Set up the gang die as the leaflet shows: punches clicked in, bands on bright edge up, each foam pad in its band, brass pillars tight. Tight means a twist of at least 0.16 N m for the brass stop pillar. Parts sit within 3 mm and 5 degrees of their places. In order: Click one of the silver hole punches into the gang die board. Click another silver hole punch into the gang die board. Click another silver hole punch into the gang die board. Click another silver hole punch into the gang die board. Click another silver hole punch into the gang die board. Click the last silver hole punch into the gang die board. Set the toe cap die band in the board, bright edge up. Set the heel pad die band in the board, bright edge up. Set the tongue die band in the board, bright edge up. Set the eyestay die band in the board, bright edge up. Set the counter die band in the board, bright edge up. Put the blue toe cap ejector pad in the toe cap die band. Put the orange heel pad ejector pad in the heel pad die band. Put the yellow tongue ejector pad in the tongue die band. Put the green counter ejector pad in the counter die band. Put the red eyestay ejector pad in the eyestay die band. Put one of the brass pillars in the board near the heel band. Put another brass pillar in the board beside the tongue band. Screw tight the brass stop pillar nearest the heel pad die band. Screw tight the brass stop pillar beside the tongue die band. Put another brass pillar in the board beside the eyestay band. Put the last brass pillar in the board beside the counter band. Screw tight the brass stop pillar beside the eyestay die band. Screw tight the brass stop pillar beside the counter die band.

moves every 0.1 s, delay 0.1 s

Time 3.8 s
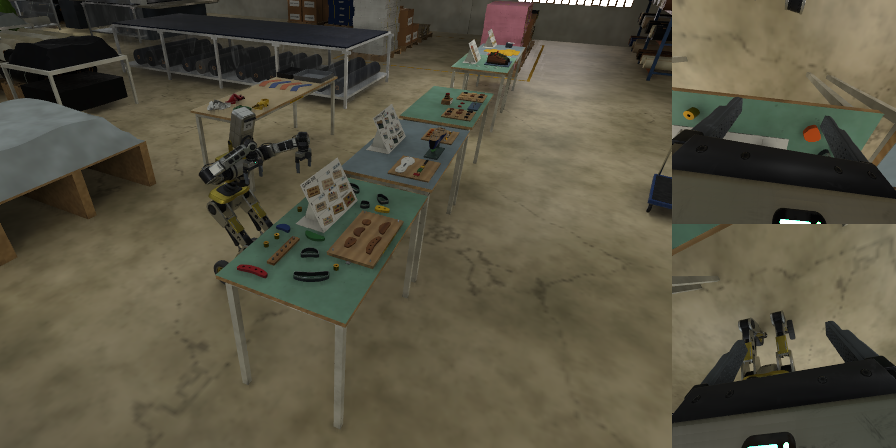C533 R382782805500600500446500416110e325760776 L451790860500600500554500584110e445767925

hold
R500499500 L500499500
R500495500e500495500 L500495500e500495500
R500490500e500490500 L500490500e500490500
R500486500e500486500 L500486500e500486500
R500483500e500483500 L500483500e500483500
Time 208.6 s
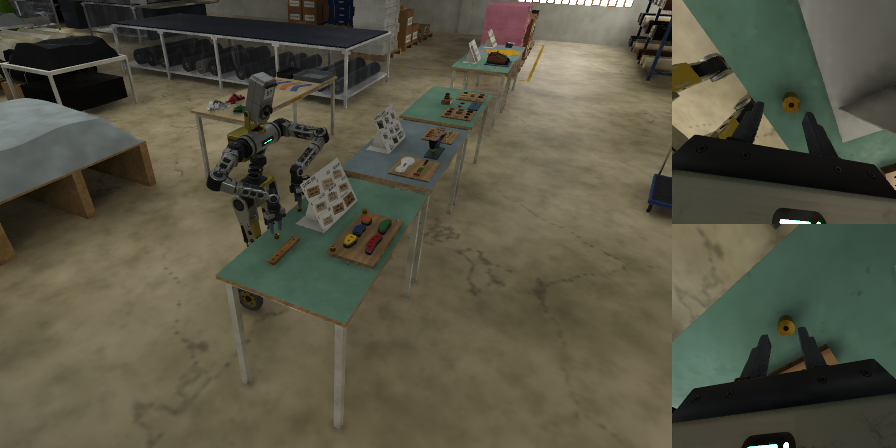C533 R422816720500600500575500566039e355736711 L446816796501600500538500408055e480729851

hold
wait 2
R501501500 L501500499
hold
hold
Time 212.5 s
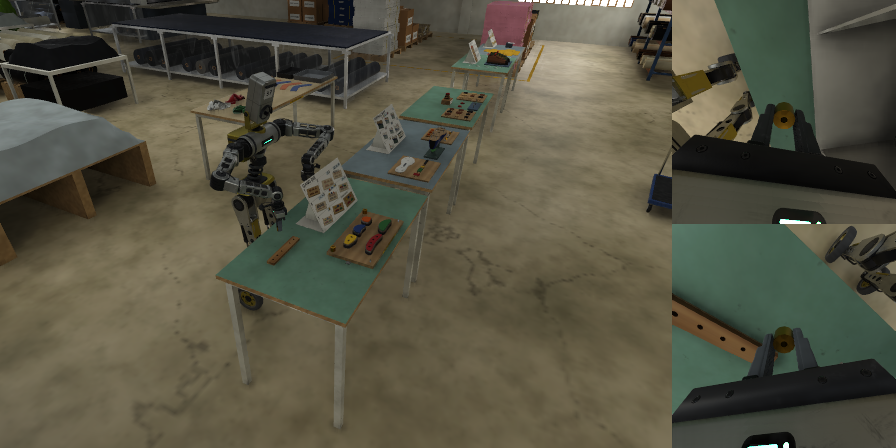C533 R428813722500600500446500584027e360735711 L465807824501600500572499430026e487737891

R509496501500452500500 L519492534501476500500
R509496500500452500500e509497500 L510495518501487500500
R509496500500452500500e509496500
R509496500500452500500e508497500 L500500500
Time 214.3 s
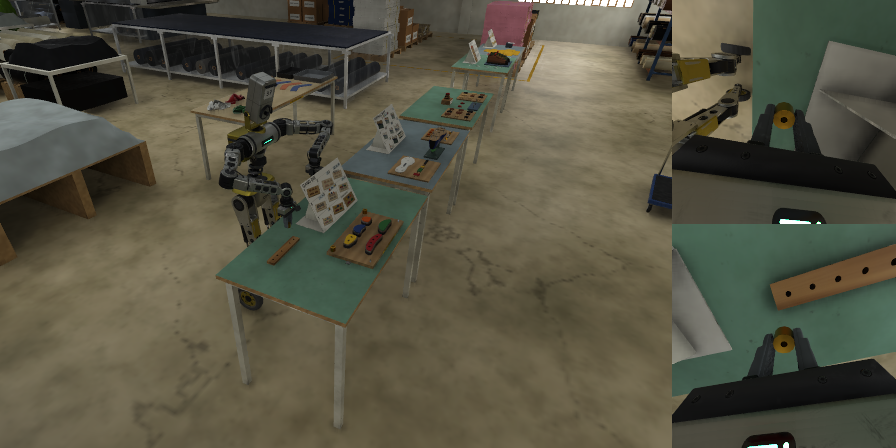C533 R439808722500600500451500413027e371733711 L470805834500600501585500448026e485736902

B493500489
B483500477
R498498500 B474501465
R497498500 L498498500 B466501455
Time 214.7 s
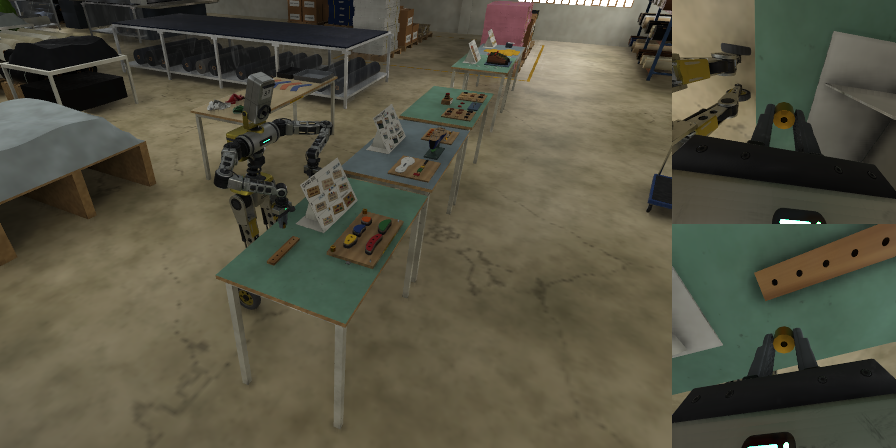C533 R422808722500600500444500417027e357733714 L462805830500600501581500441026e484736898

B459502445
B453503437
R498499500 L499499500 B449503431
B446504426
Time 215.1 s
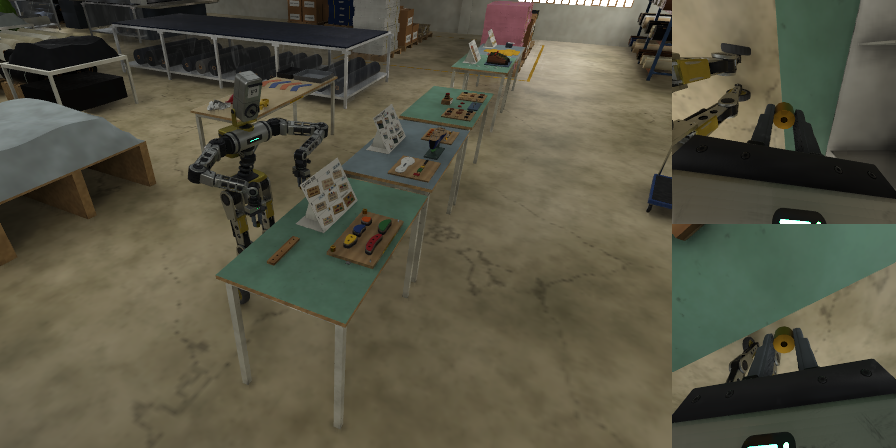C533 R386808725500600500431500427027e316733731 L444805825500600501570500429026e476736888

B444504423
L500500500 B444504423
L500500500499500500500 B445504424
L500500500 B447504427
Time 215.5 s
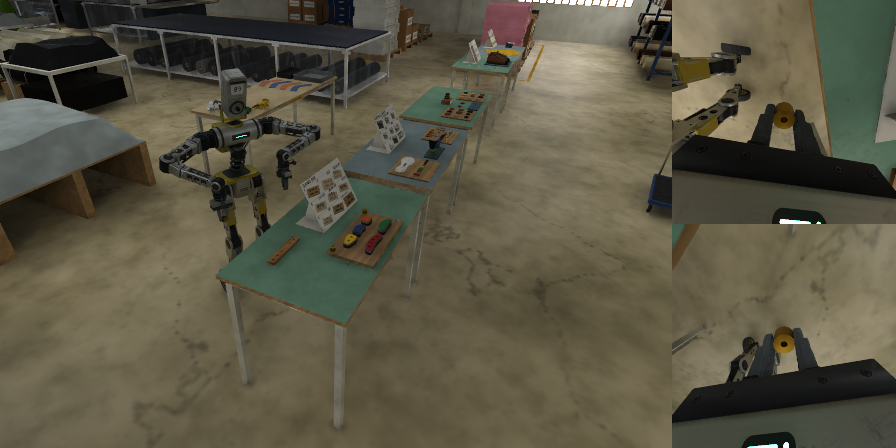C533 R338808740501600500416500445027e272733761 L418805823501600500551500414026e463736877

B450503433
B455503440
B462502448
B470501457
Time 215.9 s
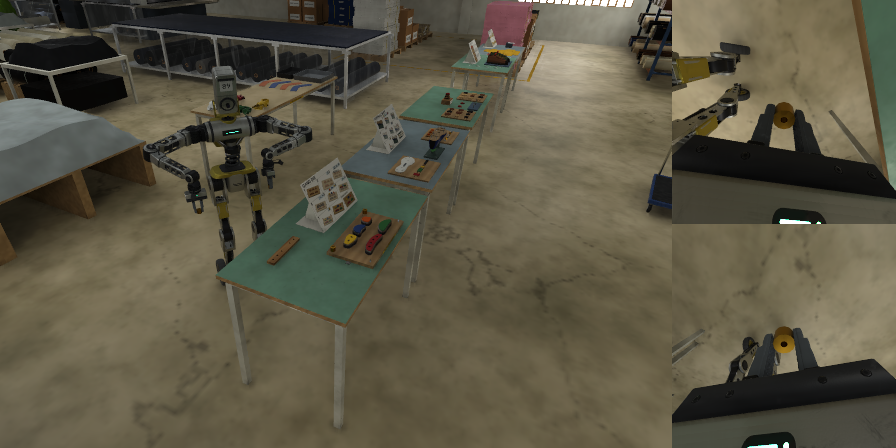C533 R303808760501600500408500462027e242733793 L397805827501600500535500406026e452736871

R502500499 B478501469
L501500500 B486500481
B495500491
R501501499 B504500493
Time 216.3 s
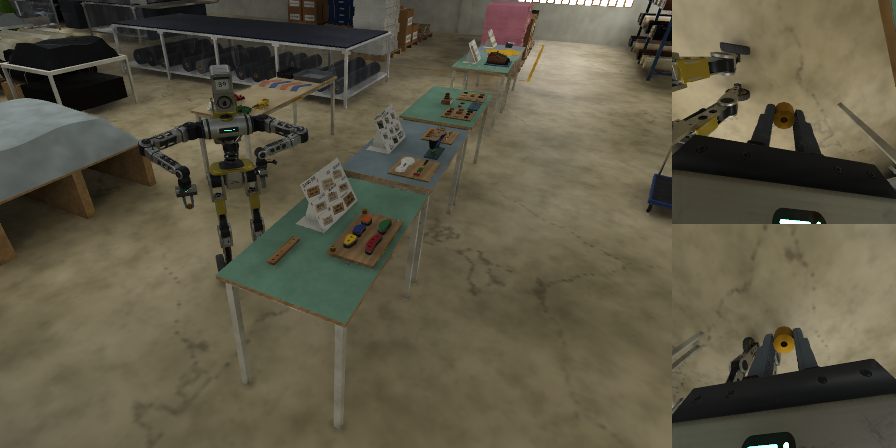C533 R292808768500600500405500468027e234733805 L390805829501600500528499404026e448736869

R501501499 L501501499 B513500487
B522499477
L500500499 B531499467
R499500499 B539498458
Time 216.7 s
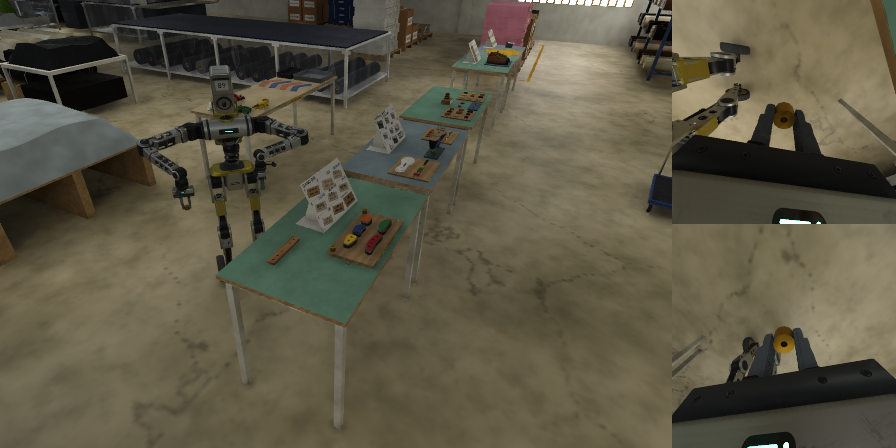C533 R287808762500600500403500474027e231733803 L389805817501600500522499402026e449736853

B546498450
B553497444
R499500500 L499499499 B558497438
B563496433
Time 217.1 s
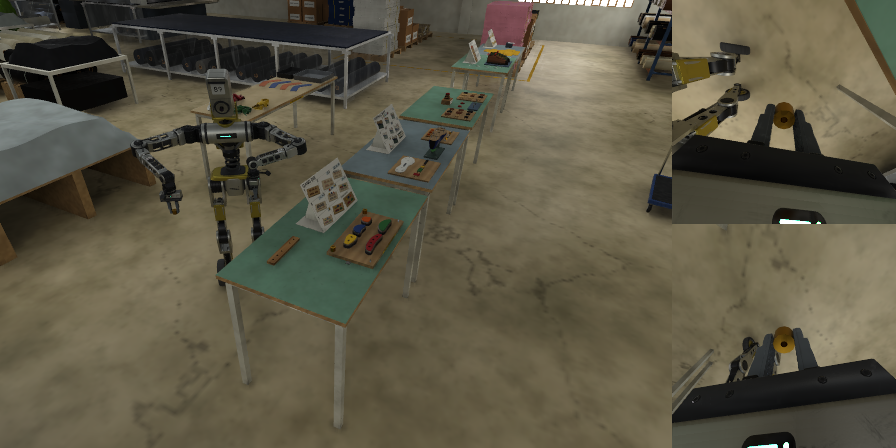C533 R272808749500600500400500491027e223733799 L381805785500600500505500400026e447736812

B566496429
B568495426
B569495425
B569495426
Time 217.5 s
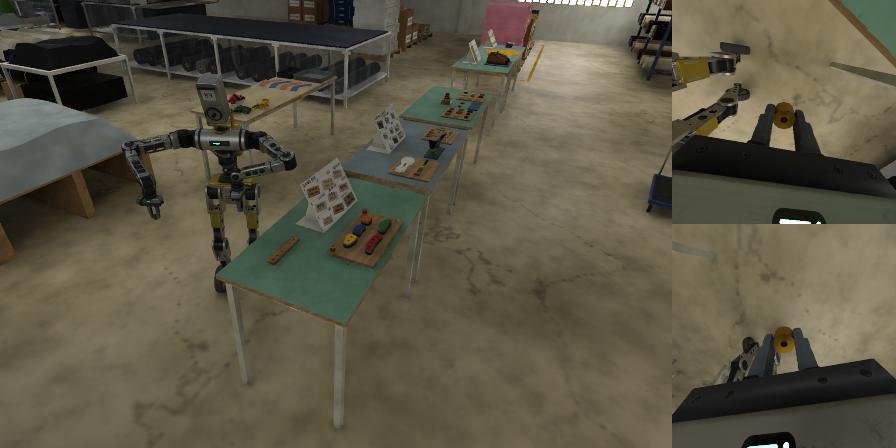C533 R248808736500600500401500513027e212733795 L363805747500600500483500401026e433736758

B567496428
B564496431
B560496435
B556497441
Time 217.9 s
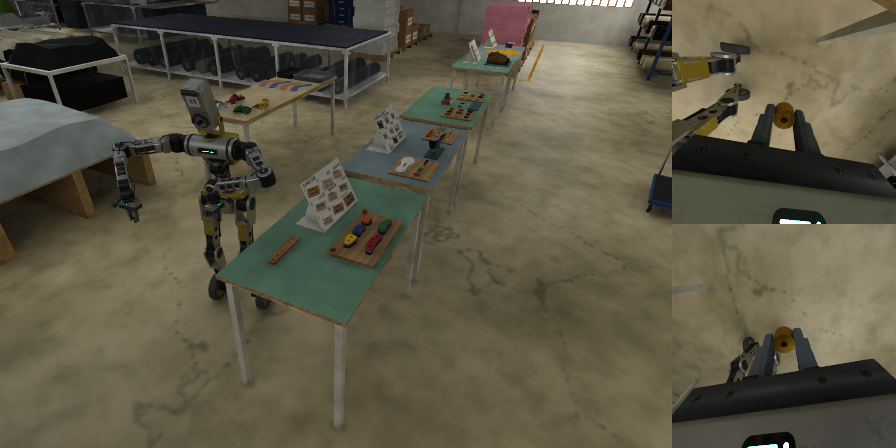C533 R223808728500600500406500534027e201733794 L338805715500600500463500407026e409736712

B550498447
B542498455
B534498463
B526499472
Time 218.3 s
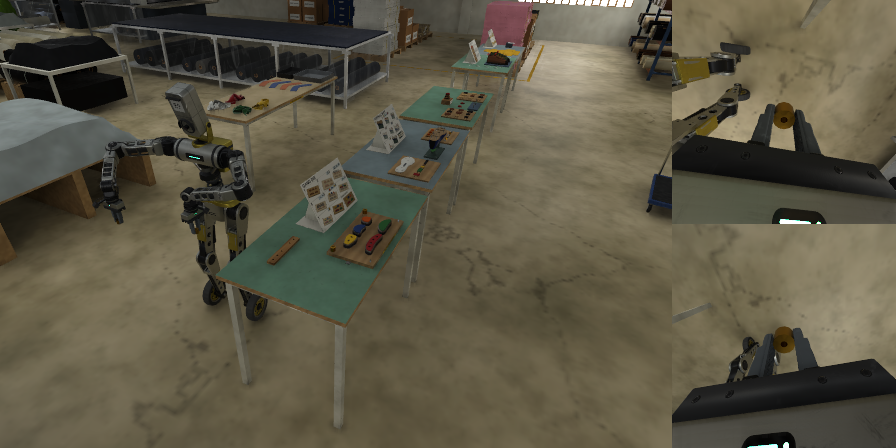C533 R206808726500600500411500547027e193733795 L318805697500600500450500413026e387736684

R501499500 L501500501 B518500481
B508500491
R501499499 L502500501 B505500498
B512500501
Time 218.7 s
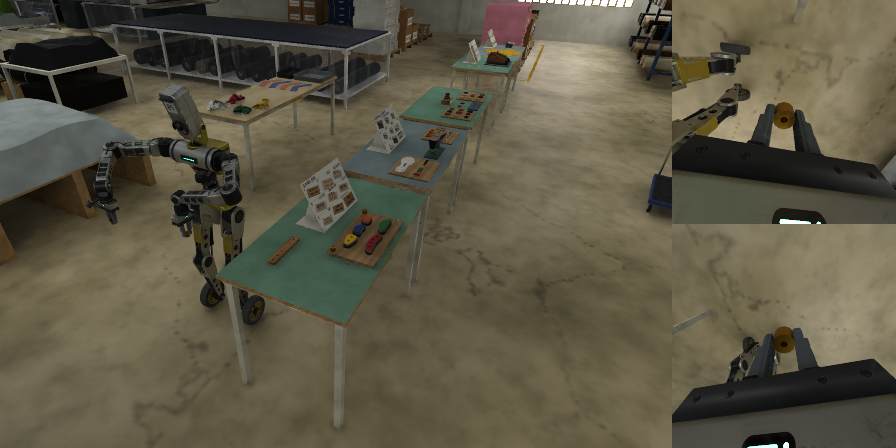C533 R202808726500600500413500550027e191733794 L313805693500600499447500415026e381736677

B524501502
B535501502
R500501499 B545500503
B553500503
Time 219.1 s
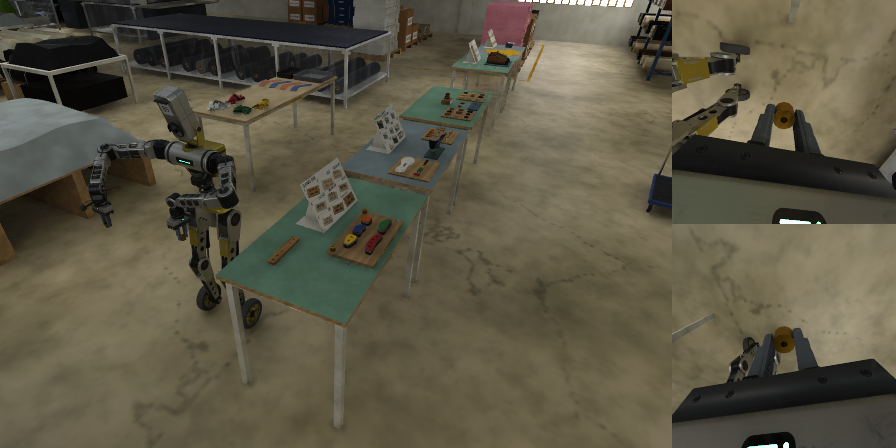C533 R196808713500600500413500549027e185733781 L307805681500600499448499415026e376736665

B559500504
B563500504
B566500505
B566500504
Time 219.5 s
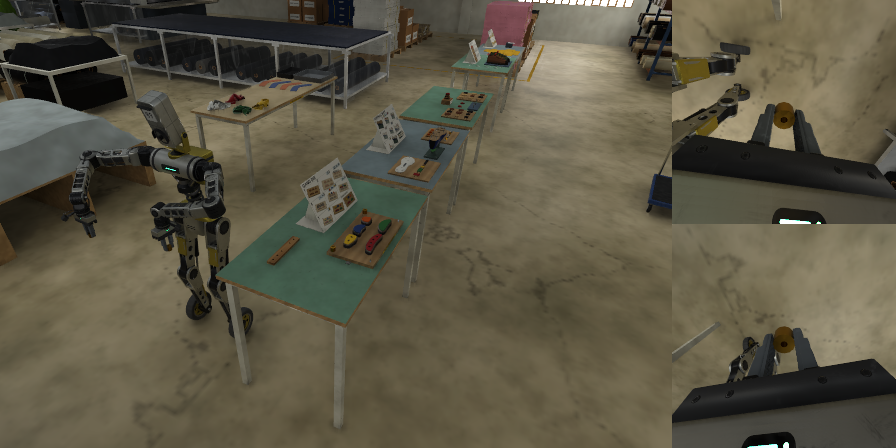C533 R185808687500600500412500548027e173733755 L296805656500600499449500414026e365736642

B564500504
B560501504
B555501504
B547500503
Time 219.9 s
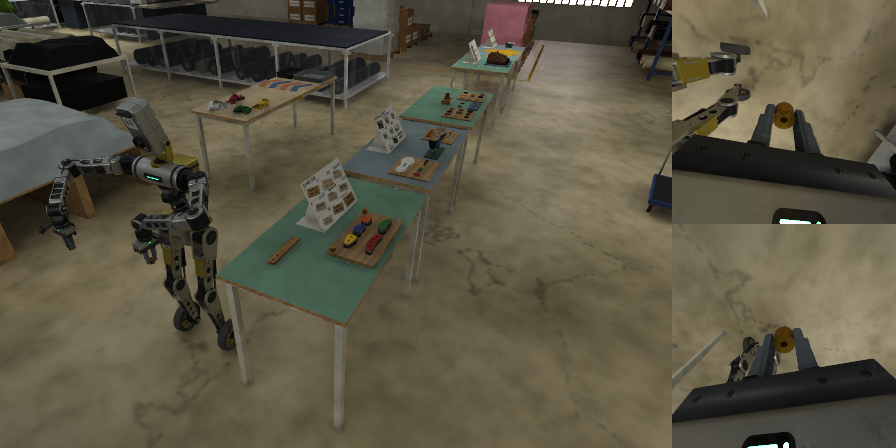C533 R173808658500600500412500547027e161733729 L285805629500600500450500413026e355736618

B539500503
B529500502
B518500501
B508500501
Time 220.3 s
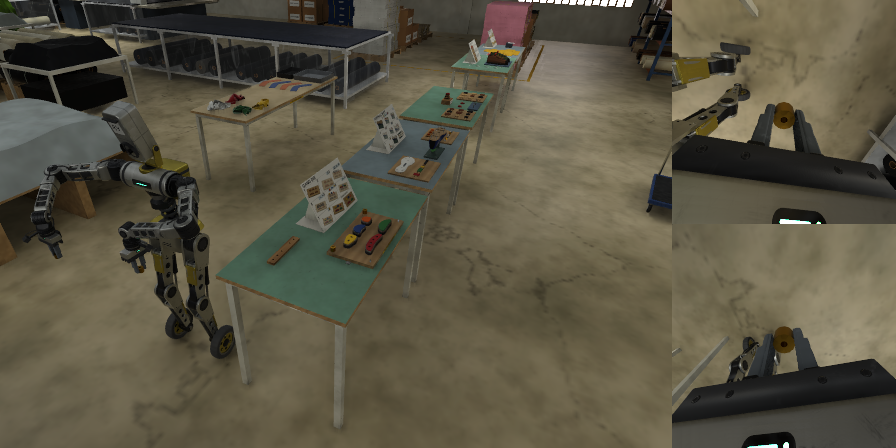C533 R169808648500600500411500546027e155733716 L281805619500600500450500413026e350736606

B510500508
B523500520
L500500498 B539501532
R499501496 B549502540
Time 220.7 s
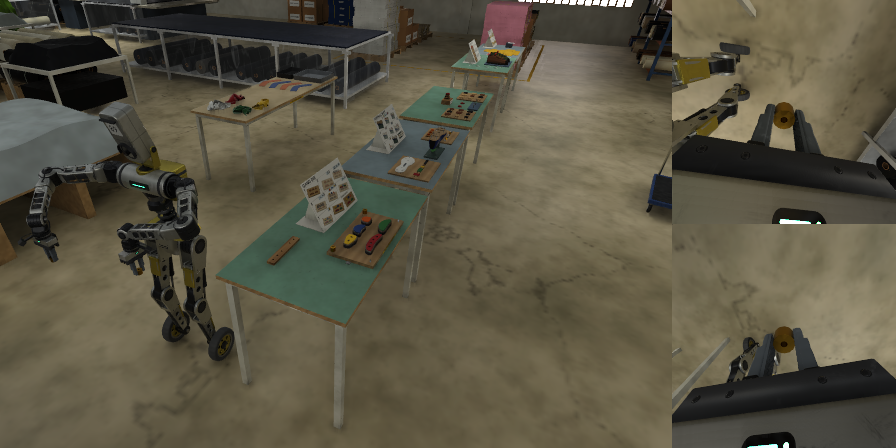C533 R169808634500600499409500541027e152733701 L282805612500600499455499411026e352736602

B551502542
R501499500 B546501538
B535501528
B518501515
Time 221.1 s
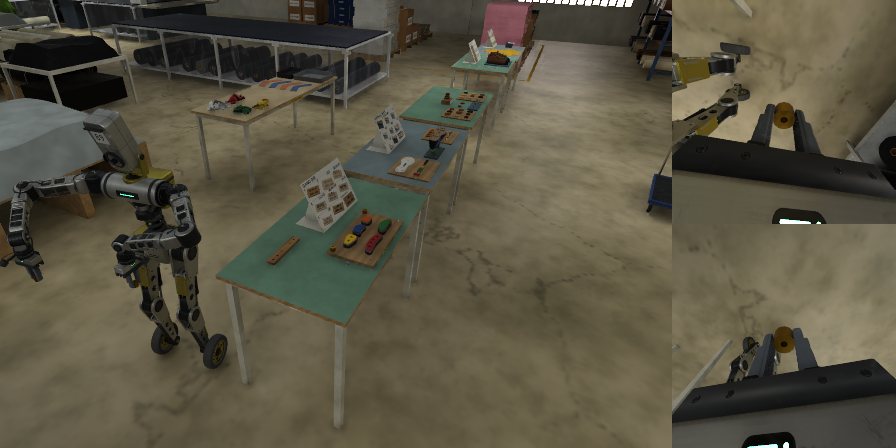C533 R171808602500600500405500531027e146733667 L286805593500600500465500406026e357736592

R500499503 L500499502
hold
hold
hold
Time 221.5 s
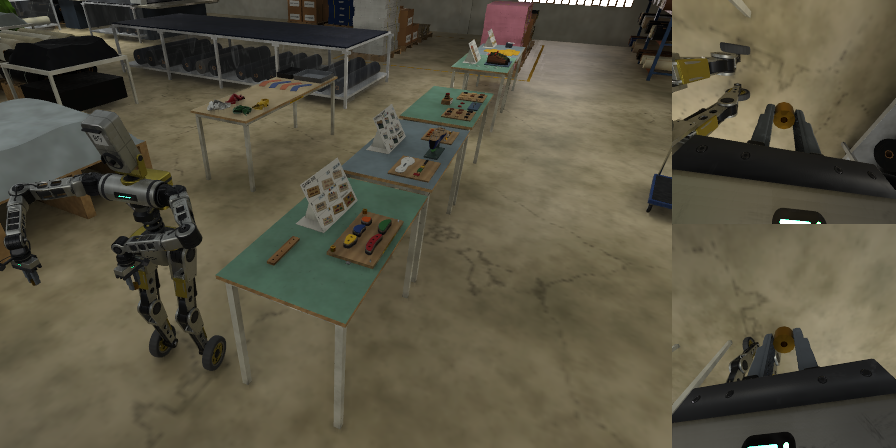C533 R172808602500600500405500530027e146733666 L287805593500600499466499406026e357736591

hold
R500499500 L500500500
hold
hold
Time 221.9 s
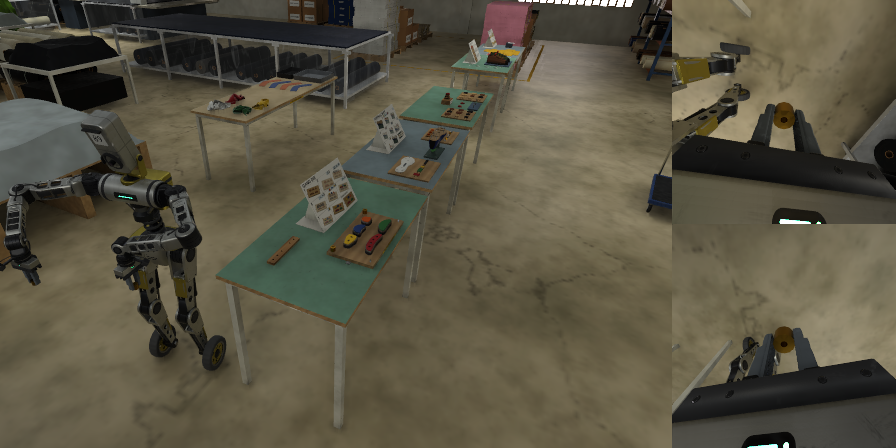C533 R172808601500600500405500530027e146733666 L287805592500600499466500406026e357736591

hold
hold
B502500503
B509500511
B518500522
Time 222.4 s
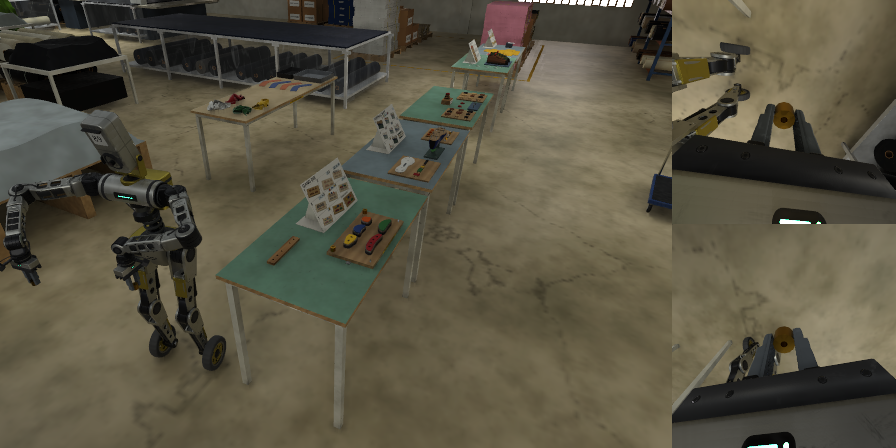C533 R172808599500600499404500529027e146733663 L288805592500600499467499405026e358736591

R500500498 B527501533
L501500499 B536502543
R501499499 B543502552
B549502560
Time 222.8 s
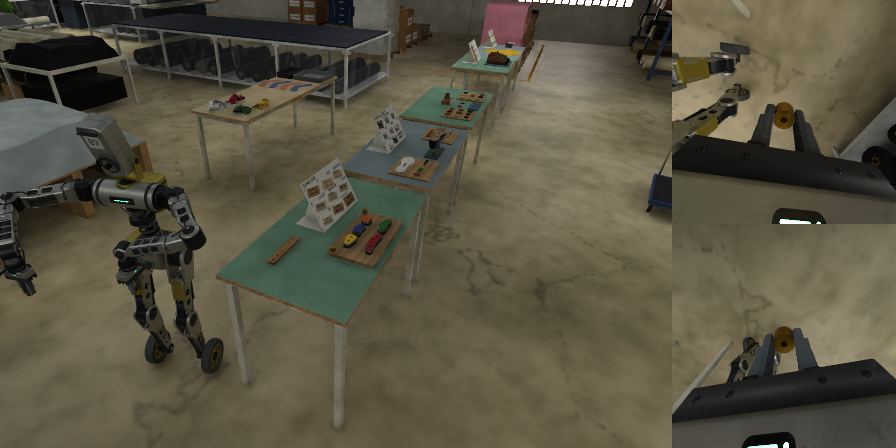C533 R179808576500600500402500519027e147733632 L295805581500600499477499403026e366736588

R501500499 B554503567
B559504572
B562505576
B563505578
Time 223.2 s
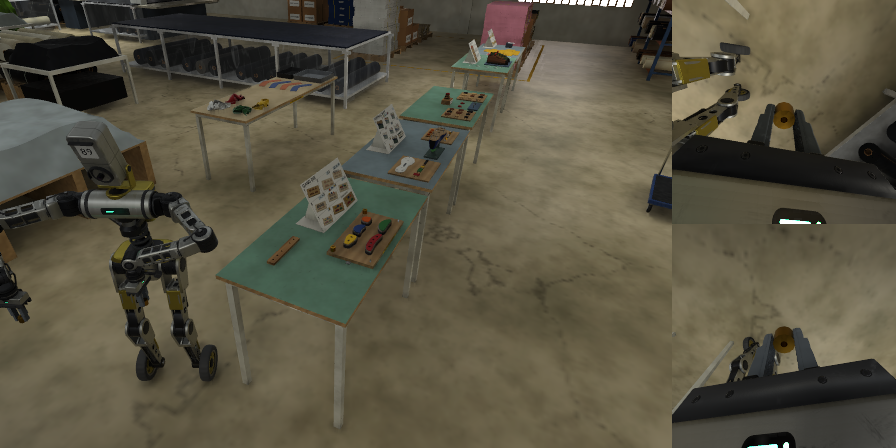C533 R200808535500600500400500498027e158733581 L312805564501600500498500400026e381736585

B564505578
B563504577
B561504575
B557504571
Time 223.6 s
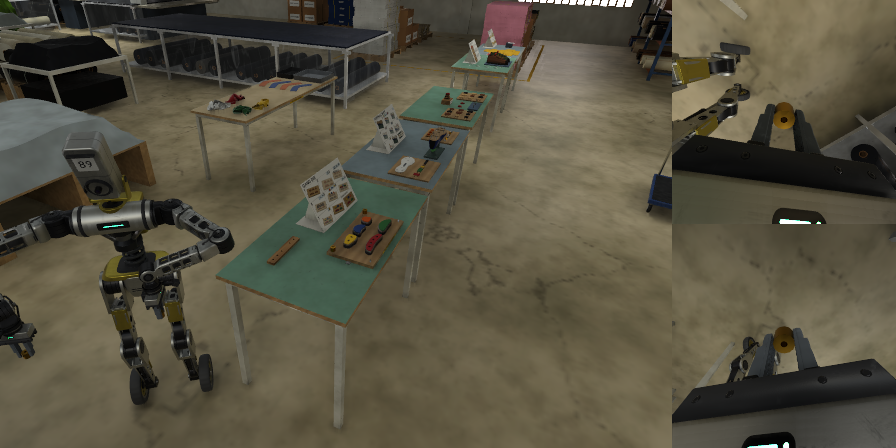C533 R233808494500600500403500475027e181733529 L335805548501600500521500402026e398736585

B552503565
B546503557
B540502549
B533501540
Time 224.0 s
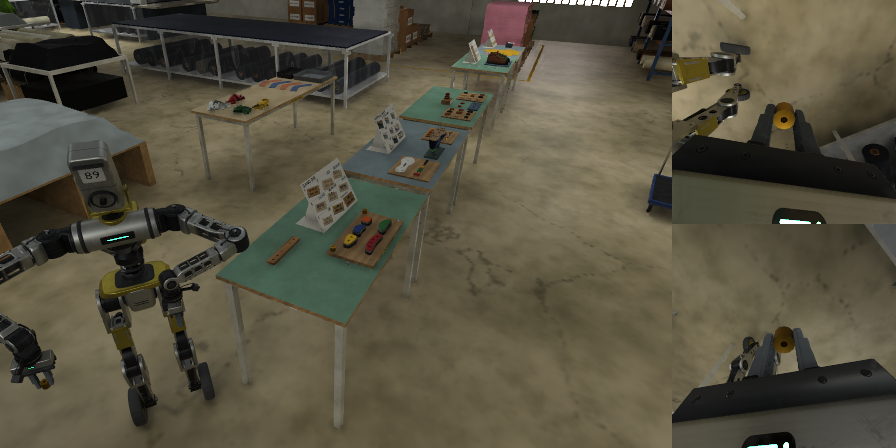C533 R267808468500600500410500457027e207733495 L357805540500600500539500408026e410736588

B524500530
L499499500 B515500519
R498499501 B507500509
R498500501 B504500503
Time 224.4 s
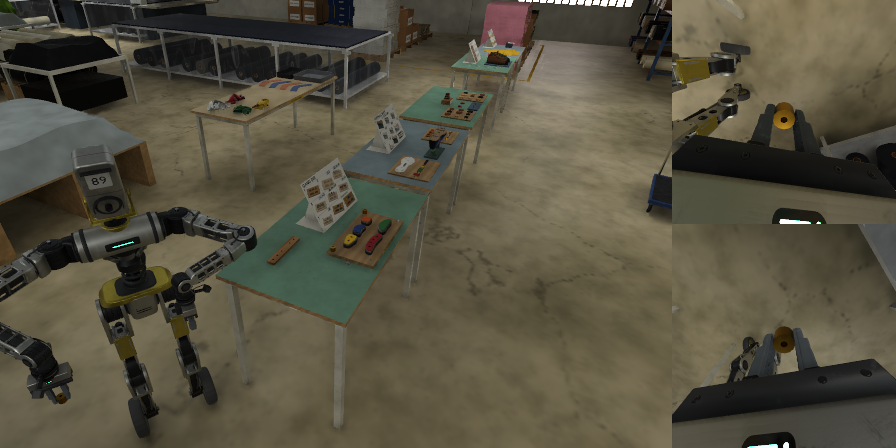C533 R282808458500600500413500450027e217733483 L366805538500600500547500412026e414736589

L499500500 B506500503
B512500506
B518500509
B524500512
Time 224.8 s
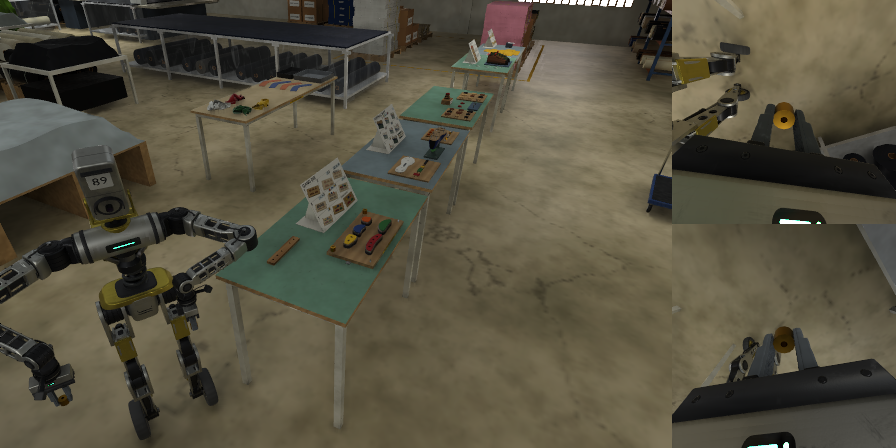C533 R285808456500600500414500449027e221733478 L368805536501600500548499412026e417736587

B529501516
B534501518
L501500500 B538501520
R501499499 L501499500 B543501523
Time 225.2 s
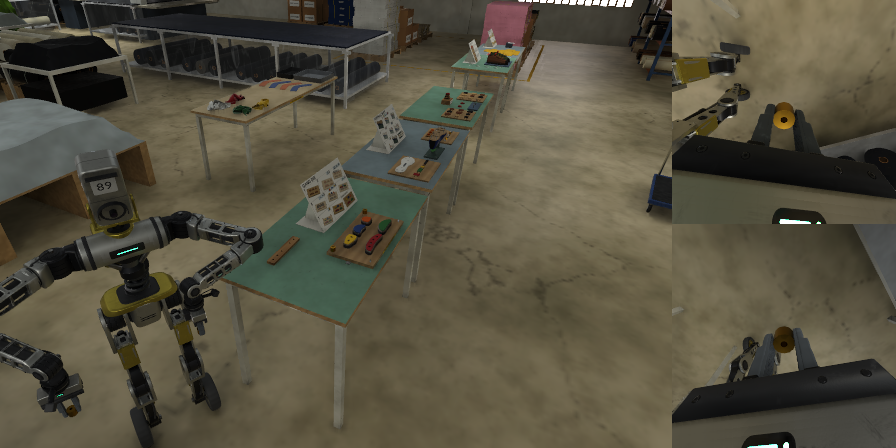C533 R300808445500600500417500445027e236733463 L378805529501600500552500415026e425736582

B547501525
B551501527
B555501529
B558502532
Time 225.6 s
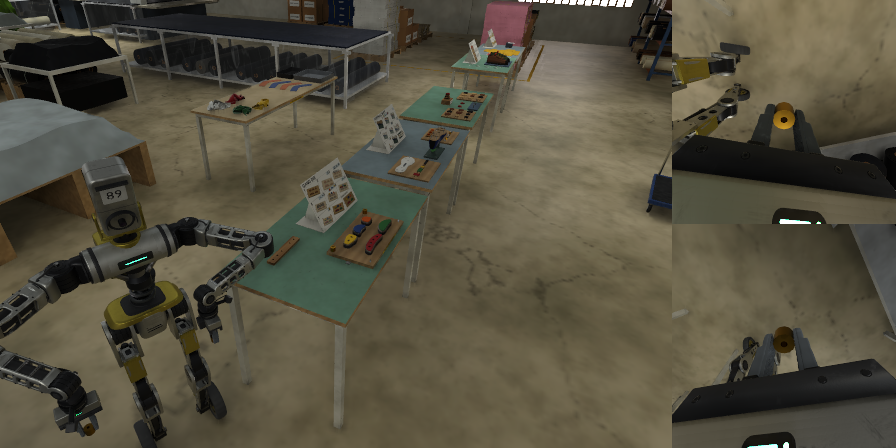C533 R327808426500600500422500437027e259733441 L398805517501600500560500420026e438736576

B561502533
B564502534
B567502536
L500500500 B569502537
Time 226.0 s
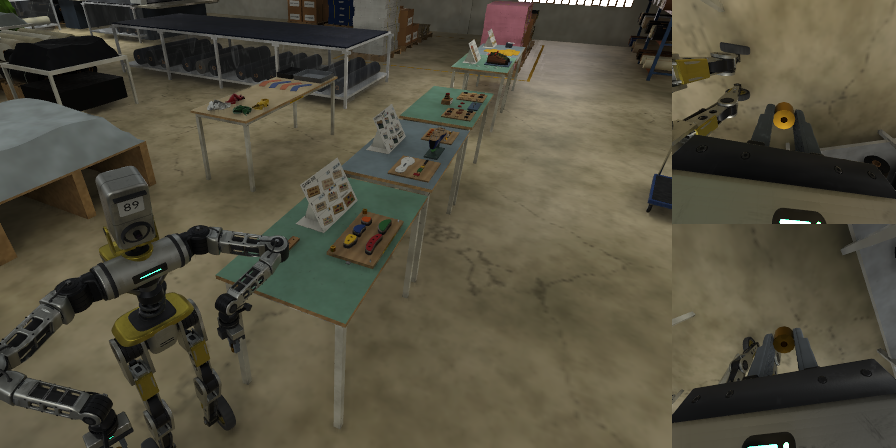C533 R356808410500600500428500431027e291733416 L418805508501600500567500425026e455736569

B571502538
B573503538
B574503539
B574503540
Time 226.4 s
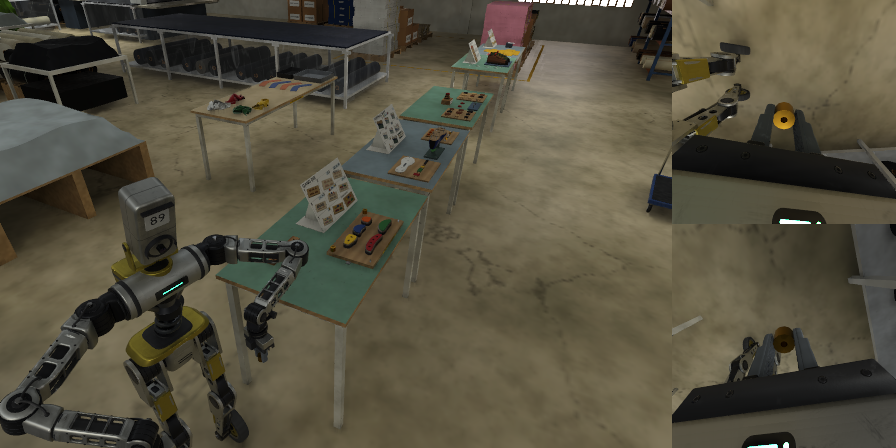C533 R395808394500600500437500423027e331733392 L445805498501600500575500434026e475736562

B574503540
B574503539
B573502539
B572502539
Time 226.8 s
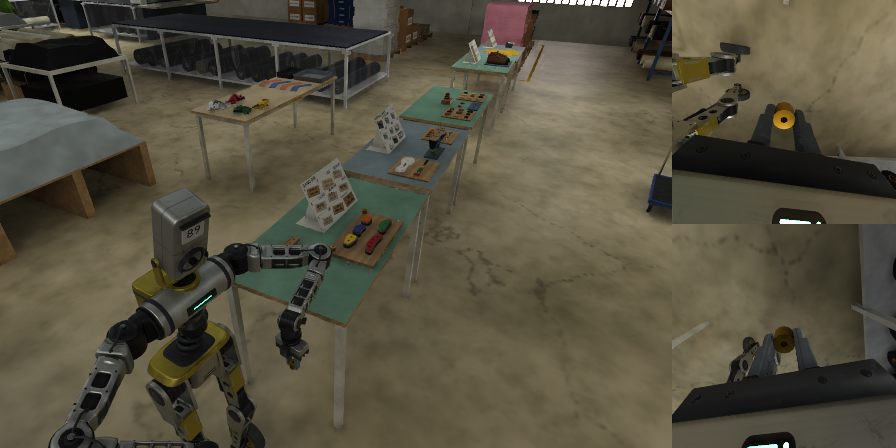C533 R437808382500600500446500416027e373733372 L475805491501600500582500443026e496736559

B571502538
B569503537
B567503536
B565502534
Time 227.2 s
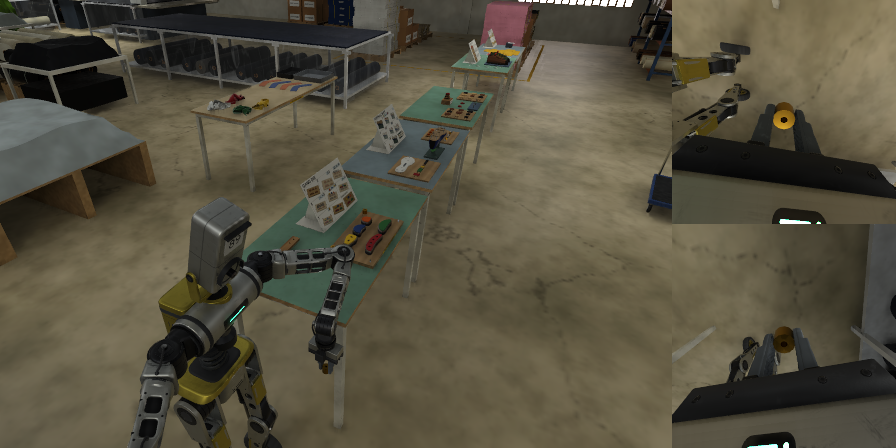C533 R478808375500600500457500410027e416733358 L503805488500600500588500453026e516736558

B562501533
B558501531
B555502530
B551502528
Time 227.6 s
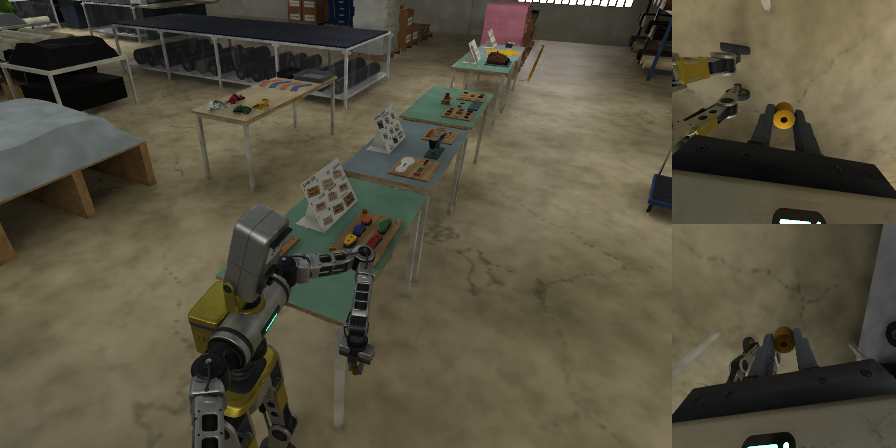C533 R514808373500600500466500406027e453733350 L528805488500600500593500462026e534736559

B547501525
B543501522
B539501520
B534500518
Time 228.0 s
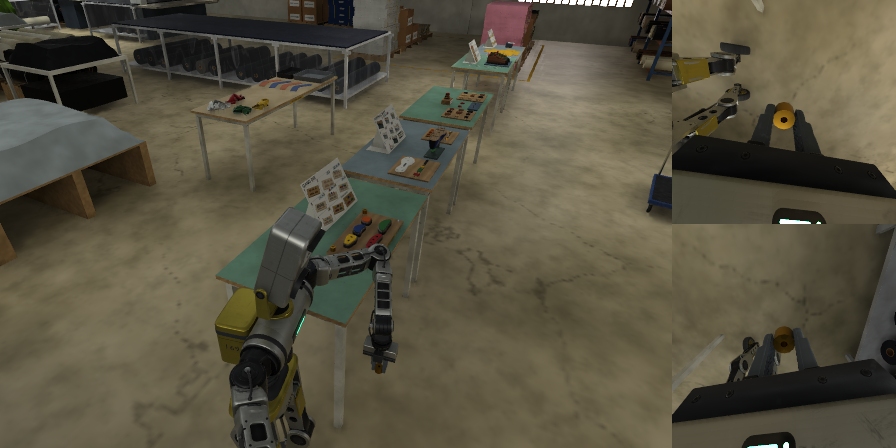C533 R541808374500600500473500404027e480733347 L546805490500600500595500469026e546736561

R499500500 L500500500 B528500516
B523500513
B518500510
B513500507
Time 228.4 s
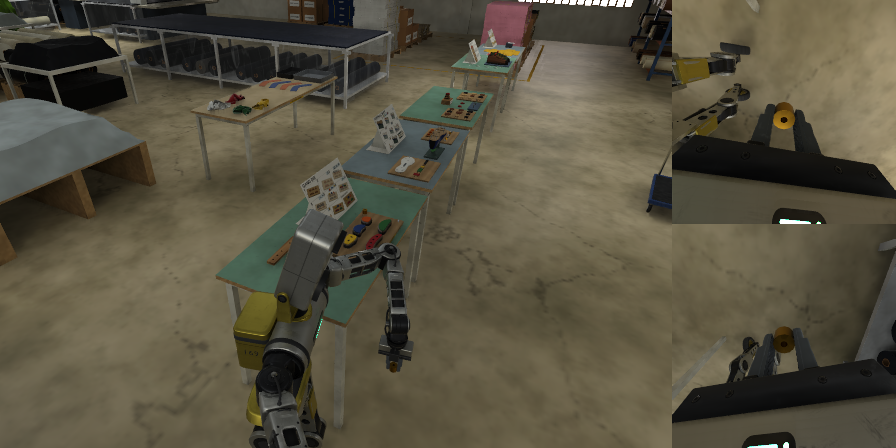C533 R557808376500600500477500403027e496733346 L557805491500600500596500473026e553736562

B508500504
hold
hold
hold
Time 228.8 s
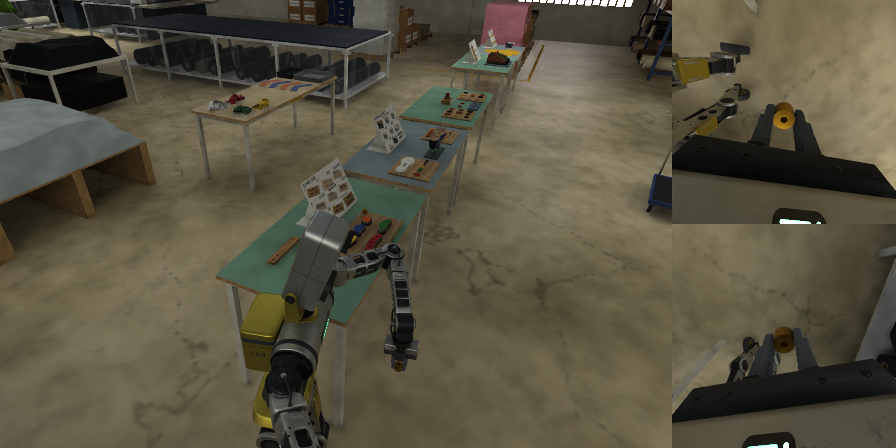C533 R561808376500600500478500402027e498733346 L560805492500600500597500474026e555736562

B504500503
B514500510
B526500520
R502500500 L502500500 B538501529
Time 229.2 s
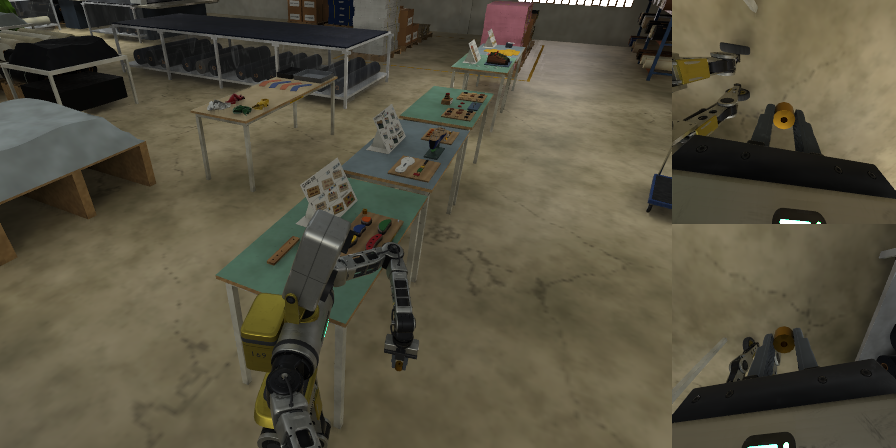C533 R566808377501600500480500402027e507733346 L562805493501600500597499476026e557736564

R502500501 B548502536
L501500501 B555502542
B560502546
B564503549
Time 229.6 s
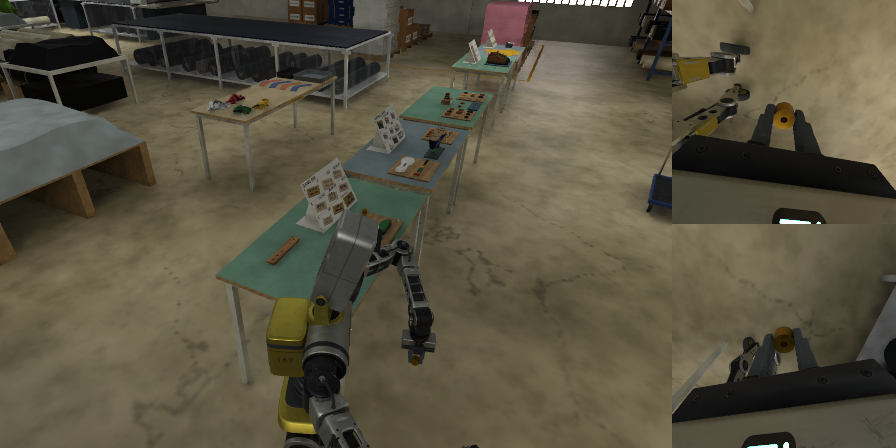C533 R598808387500600500491500400027e546733349 L581805501501600500599500488026e568736571

B565503549
B563503548
B559503546
B553502542
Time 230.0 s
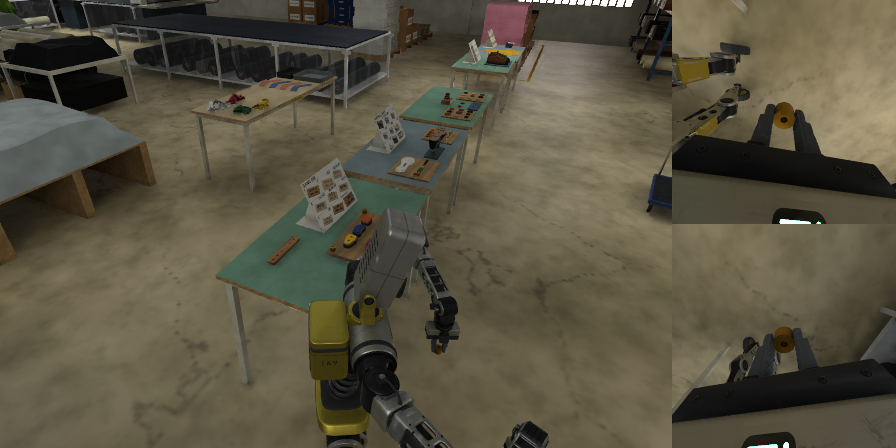C533 R637808404500600500506500400027e591733359 L603805515500600500600500502026e580736582

B545502535
B535501527
B524500518
B512500509
